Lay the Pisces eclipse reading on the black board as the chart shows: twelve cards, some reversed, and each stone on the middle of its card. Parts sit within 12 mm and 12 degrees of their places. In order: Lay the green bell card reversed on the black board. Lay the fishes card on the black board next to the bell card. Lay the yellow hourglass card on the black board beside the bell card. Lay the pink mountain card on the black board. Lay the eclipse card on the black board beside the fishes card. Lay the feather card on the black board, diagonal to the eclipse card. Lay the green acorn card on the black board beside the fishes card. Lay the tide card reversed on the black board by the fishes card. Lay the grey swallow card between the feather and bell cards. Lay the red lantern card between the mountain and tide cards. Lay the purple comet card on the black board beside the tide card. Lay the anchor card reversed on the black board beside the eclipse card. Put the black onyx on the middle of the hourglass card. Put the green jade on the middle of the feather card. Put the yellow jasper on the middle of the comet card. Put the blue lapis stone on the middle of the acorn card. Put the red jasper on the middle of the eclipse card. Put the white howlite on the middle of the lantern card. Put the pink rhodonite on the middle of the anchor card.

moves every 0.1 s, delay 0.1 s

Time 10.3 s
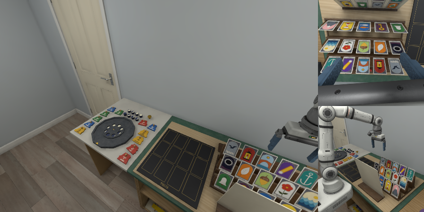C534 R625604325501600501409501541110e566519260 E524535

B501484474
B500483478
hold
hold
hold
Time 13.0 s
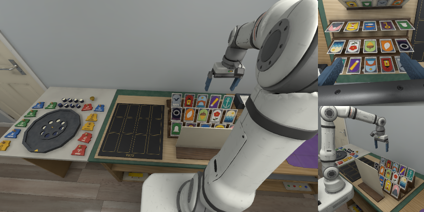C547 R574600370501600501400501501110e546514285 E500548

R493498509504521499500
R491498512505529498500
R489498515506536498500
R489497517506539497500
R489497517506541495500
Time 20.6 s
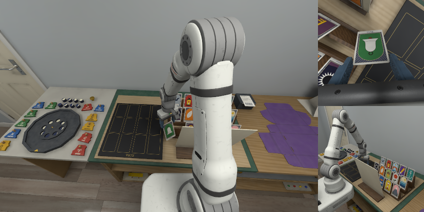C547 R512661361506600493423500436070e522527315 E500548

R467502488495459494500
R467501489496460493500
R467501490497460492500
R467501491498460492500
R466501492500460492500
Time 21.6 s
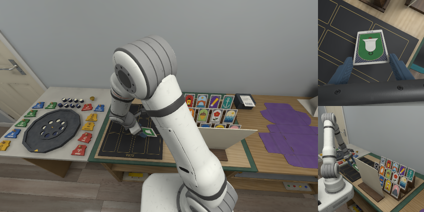C547 R474664351533591525561500421070e492533303 E500548

R461509493507460495500
R462509493507461496500
R465508494507464497500
R471506495506471499500
R480505496504480500500
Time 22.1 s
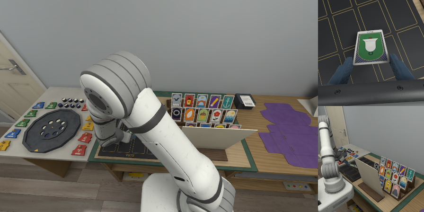C547 R455669347512584554598499480070e482536296 E500548

R488503498502489500500
hold
hold
hold
hold
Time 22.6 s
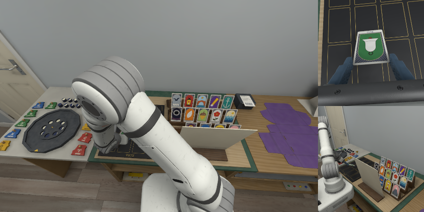C547 R450670347504582557600499494070e481537296 E500548

R498505497
R495511494500500501500
R493517490
R494519488
R496519487501500500500
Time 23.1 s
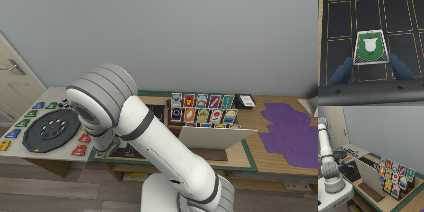C547 R448676343504582557600500494070e475541295 E500548

R498518488
R500518489
R500518490
R500519492
R499518493
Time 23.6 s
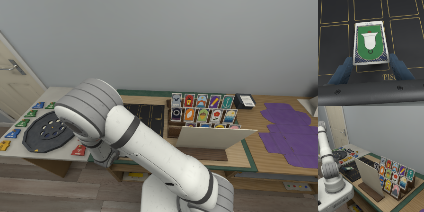C547 R447686337504582558600500494070e467549294 E500548

R499514495
R500509497
R500504499
hold
hold
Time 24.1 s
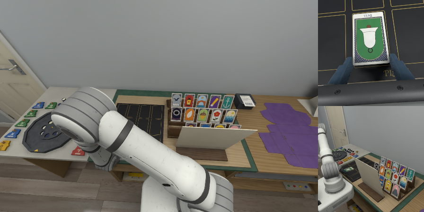C547 R447691335504582558600500494070e464552294 E500548

R501500500500500500509
hold
hold
hold
R500499500
R501496501
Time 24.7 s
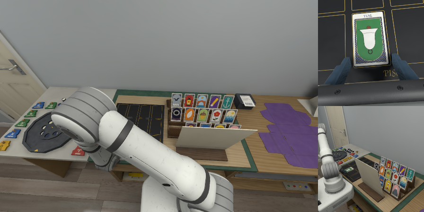C547 R447691336504582558600500494079e464552294 E500548

R503492502499502501500
R513487506498508501500
R524482511497515500500
R537480518495524501500
R548480522493531502500
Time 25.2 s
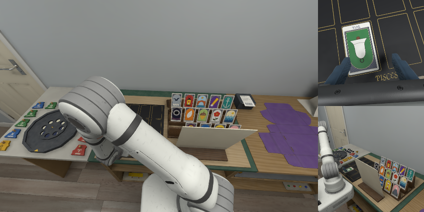C547 R457683341514584552596501472079e473545298 E500548

R554481525493534503500
R555481525494536504500
R555481524494537505500
R555481522494538505500
R556482518495539506500
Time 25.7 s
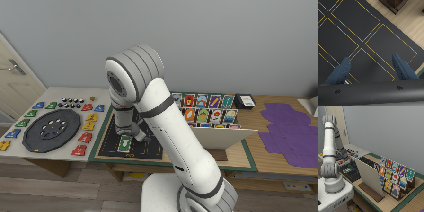C547 R487673354532592524557501418079e495535311 E500548

R556482515496539507500
R557482512498540508500
R556482511499541508500
R555483512500541508500
R555483513502541508500
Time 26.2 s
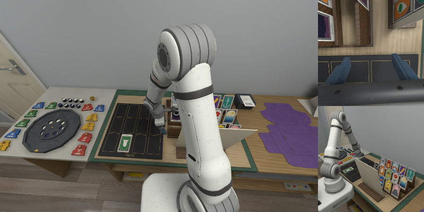C547 R517663361524597497485500401079e520528317 E500548

R555484512503541508500
R555486510504541508500
R554490507505541506500
R554493504506540505500
R555497501507540504500
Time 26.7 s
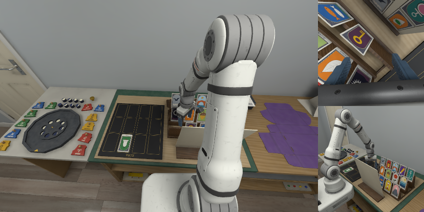C547 R547657366505600493420500440079e542524314 E500548

R555499499508540503500
R551500498508538502500
R545500498507533501500
R534500499505524500500
R521500500503515499500
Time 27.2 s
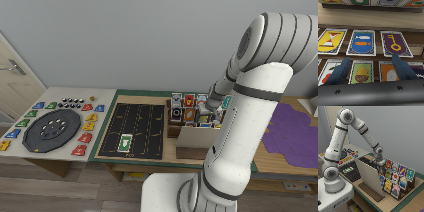C547 R573657365500600506400500500079e555523310 E500548

R510500500502507499500
hold
R500500500
hold
hold
hold
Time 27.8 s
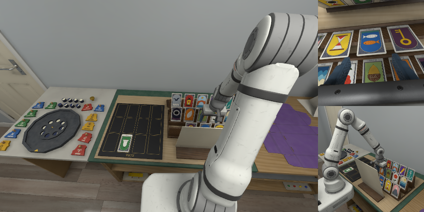C547 R576657365501600507400500507079e556523309 E500548

R500506500
R500512500499500500500
R500518501
R500520501
R499517500
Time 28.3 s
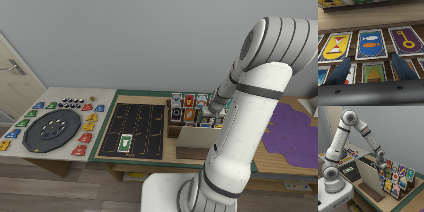C547 R575664365501600506400500507079e558527315 E500548

R500511501
R500505501
hold
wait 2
R500500499500500500490
hold
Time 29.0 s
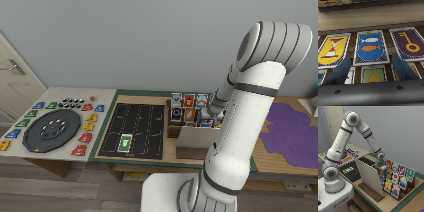C547 R575667365501600507400500507079e558528317 E500548

hold
hold
hold
hold
R500497500
R500493500
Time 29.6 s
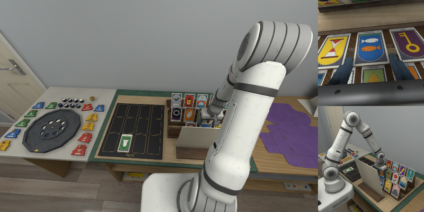C547 R575667365501600506400500507070e558528317 E500548

R496486501499500500500
R488478502498500500500
R477471504497500500500
R465466505495500500500
R454470507493500501500
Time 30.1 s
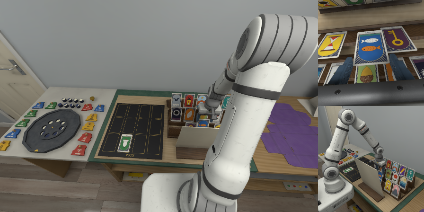C547 R566654367501600502400501507070e551523310 E500548

R446480508491500501500
R441494509490500501500
R438506510490500501500
R437514510490500501500
R436517509490500502500
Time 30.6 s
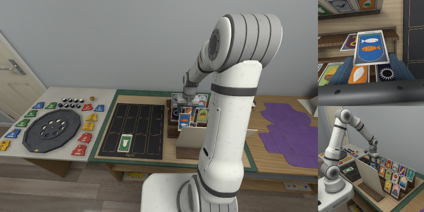C547 R534651372500599484400501507070e537526317 E500548

R435518509490500502500
R435518509490500501500
R435518510490500501500
R435518510490500502500
R435518510490500502500
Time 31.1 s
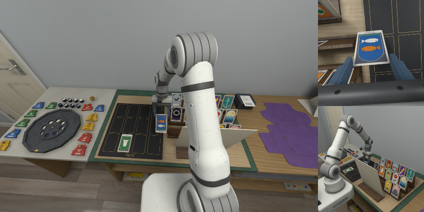C547 R500660377499594466400501506070e519541333 E500548

R435518510490500502500
R435518510490500502500
R436518510490501501500
R439518509491501501500
R443517509491500502500
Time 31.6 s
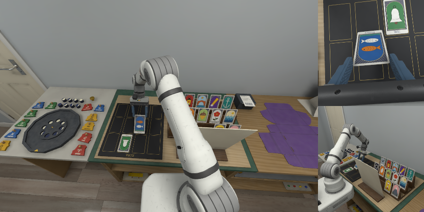C547 R465669382498586450400501506070e500564344 E500548

R454513507493500502500
R469510505495501501500
R483505502
R494502501499500501500
hold
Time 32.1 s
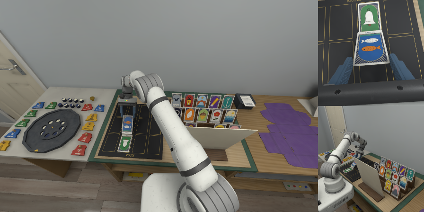C547 R450673385497582443400500506070e492580348 E500548

hold
R500501500
R500503500
R501508501
R502513504500501500500
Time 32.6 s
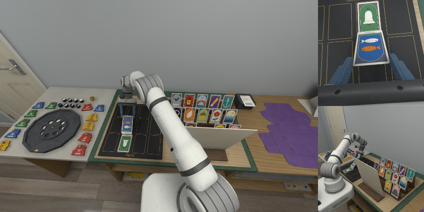C547 R450675385496582443400500506070e492581348 E500548

R502515508
R501515510
R501515510
R501516509
R500516508
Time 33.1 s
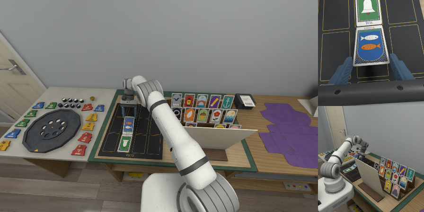C547 R451683390496582443400500507070e492591351 E500548

R500516506
R500516505
R500514504
R500510503
R500505501
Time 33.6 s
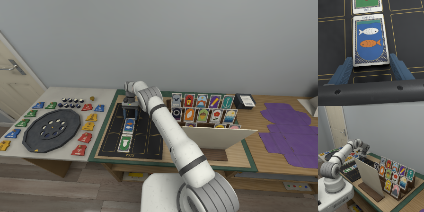C547 R451691392496582443400500507070e492600353 E500548

hold
hold
R500500500500500500509
hold
hold
hold
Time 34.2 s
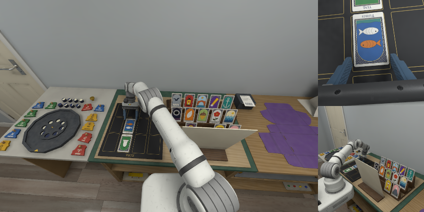C547 R451691393496582443400500507079e492601353 E500548

R501498499
R502494499
R509487498501500500500
R519480497503500500500
R533475494505500500500
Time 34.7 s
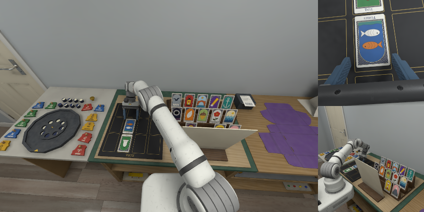C547 R454688392496582444400500507079e494592352 E500548

R546471491506500499500
R554469489507500499500
R558470488508499499500
R560472488508499499500
R561474488508500499500
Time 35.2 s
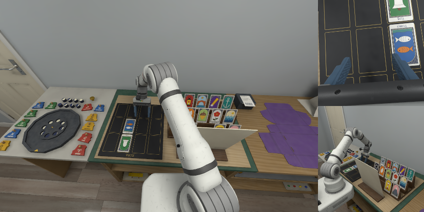C547 R480672387497589455400500507079e510559345 E500548

R563479488508500499500
R564484488508500499500
R565489488508500499500
R566493487508499499500
R567495487509499499500
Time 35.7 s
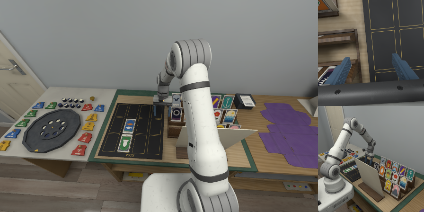C547 R515664380497595469400499507079e529539334 E500548

R567495488509500499500
R567495488509500498500
R566495488509500498500
R566495488509500499500
R567495488508500499500
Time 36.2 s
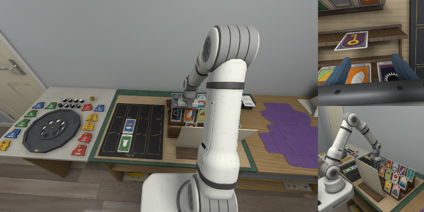C547 R550661373499599485400500507079e547530322 E500548

R567495488508500499500
R567494488509500499500
R564494488509500499500
R559495489508500498500
R548497492506500498500
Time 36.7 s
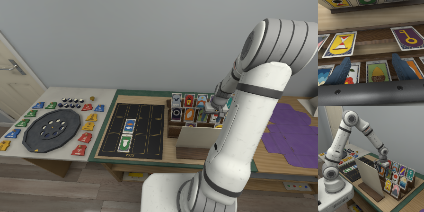C547 R585658366499600501400499507079e562526312 E500548

R533498496504500499500
R520498498
R508499499501500500500
hold
hold
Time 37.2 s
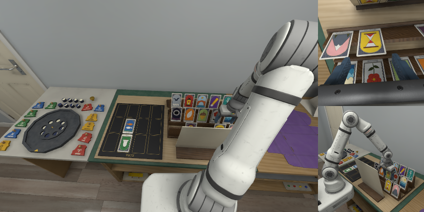C547 R598657363500600507400500506079e567526310 E500548

hold
R501506501500500499500
R501512501
R500517501
R500519501
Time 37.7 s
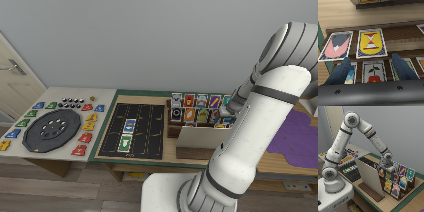C547 R598662364501600507400501506079e568528313 E500548

R500516501
R500511501
R500505501
hold
hold
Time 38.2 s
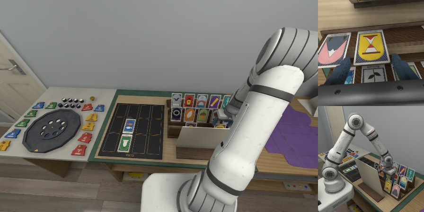C547 R598667364501600507400501506079e570531316 E500548

hold
R500500500500500500490
hold
hold
hold
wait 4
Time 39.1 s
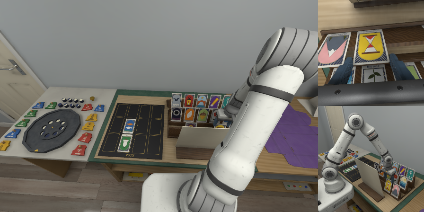C547 R598667364501600507400501506070e570531316 E500548

R500498499
R500494499
R495487499
R488480499499500500500
R476474499497500500500
R463470498495500500500
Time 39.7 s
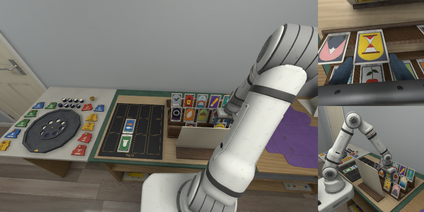C547 R594660364501600506400501506070e564526311 E500548

R452468497494500501500
R447467496494500501500
R444467496494500501500
R443467496493500501500
R443470496493500501500
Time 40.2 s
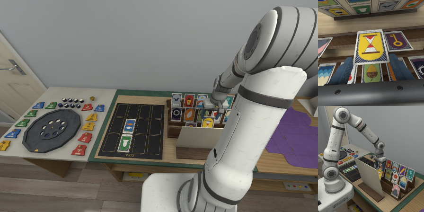C547 R567643362501600495400501506070e548518300 E500548

R443474496493500501500
R441484496493500501500
R439496496493500501500
R438507496493500501500
R438515496493500501500
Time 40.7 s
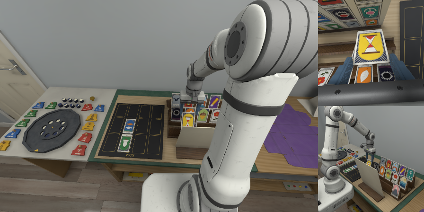C547 R536634360500599483400501506070e537518299 E500548

R437519496492500502500
R437520496492500502500
R437520496493500501500
R437520496493500501500
R436521496493500502500
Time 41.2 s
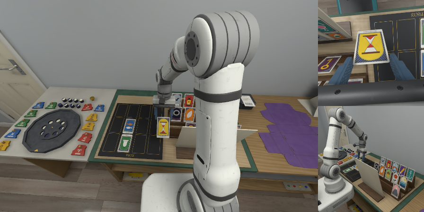C547 R502644357500595470400502506070e522525313 E500548

R437522496493501502500
R437522496493501501500
R438523496493500501500
R438525496493500502500
R439526497493501502500
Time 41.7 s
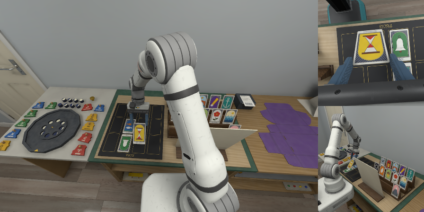C547 R469655355499590457400501506070e502540324 E500548

R439526497493501501500
R439527496493500501500
R442526496494500502500
R447524497494500502500
R457519497495500501500
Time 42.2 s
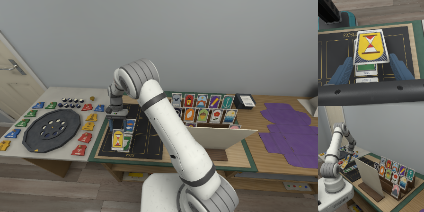C547 R437668353497584447400501506070e483562331 E500548

R470514498497501501500
R483508499498501501500
hold
hold
R500500500
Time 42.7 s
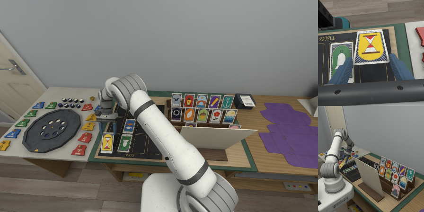C547 R426673353497582443400500506070e478569332 E500548

R500500500
R500504502
R500509504
R501514507500500501500
R501517510
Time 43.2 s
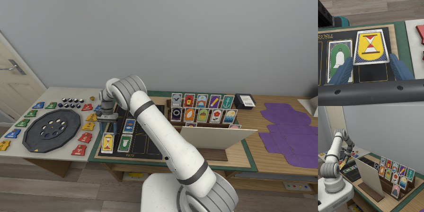C547 R426677354496582443400500506070e477573333 E500548

R501519511
R501519511
R501519510
R501519508
R501517505
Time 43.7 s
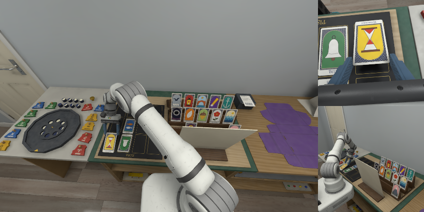C547 R426687360496582442400499506070e476583338 E500548

R500513503
R500507502
R500503501
hold
hold
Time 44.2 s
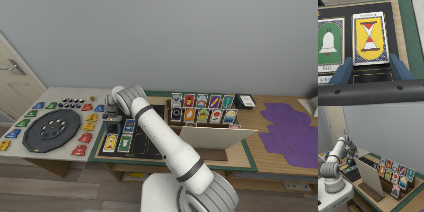C547 R426691361496582443400499506070e476586339 E500548

hold
R500500500500500500509
hold
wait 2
R501497499
R502494500
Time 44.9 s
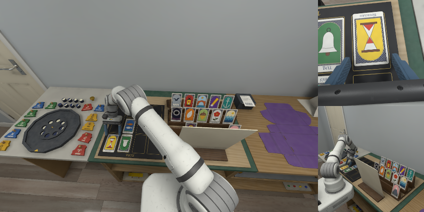C547 R426691361496582443400499506079e476586339 E500548

R508489502502500500500
R518484504503500500500
R531479506504500500500
R545477509506500499500
R554477511507500499500
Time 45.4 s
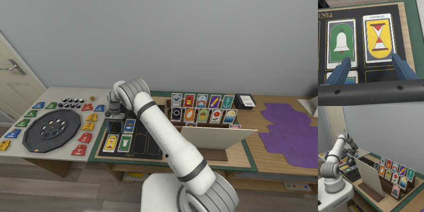C547 R436683363496585447400499507079e484571338 E500548

R558477512507500499500
R559478512507500499500
R559478512508500499500
R560478512508500499500
R560479511508500499500
